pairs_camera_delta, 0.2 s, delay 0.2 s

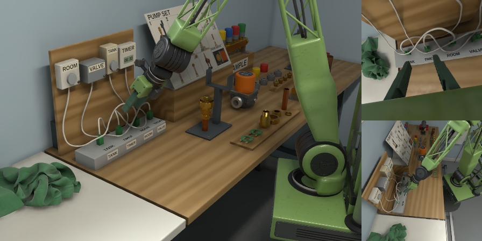R -163 -41 1472, -56 63 54, 52 -23 82, 52. Base. Camera 756, 3 -90 -42

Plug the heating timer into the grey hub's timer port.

done
